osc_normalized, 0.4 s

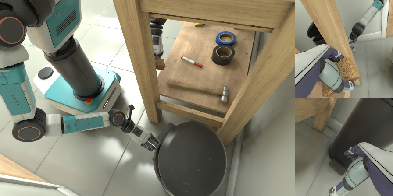R 452 -151 164, 9 7 -99, 98 -17 8, 93, tips 15 -10 122, 21 103 119, 4 105 123, -13 105 119, -28 102 98. L 347 165 368, -23 -27 -93, -50 86 -12, 56, tips 15 -11 123, 24 -81 123, 6 -82 123, -8 -28 64, -17 -31 56. Camera 674 -380 1018, -32 44 -84, 91 40 -13

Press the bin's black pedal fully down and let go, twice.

[-0.103, 0.024, 0.273, 0.050, -0.428, 0.146, -1.00, 0.000, 0.000, 0.000, 0.000, 0.000, 0.000, 0.000, 0.000, 0.000, 0.000, 0.000, 0.000, 0.000, 0.000, 0.000, -0.206, -0.109, 0.163, -0.168, 0.214, 0.347, 0.13, 0.000, 0.000, 0.000, 0.000, 0.000, 0.000, 0.000, 0.000, 0.000, 0.000, 0.000, 0.000, 0.000, 0.000, 0.000]
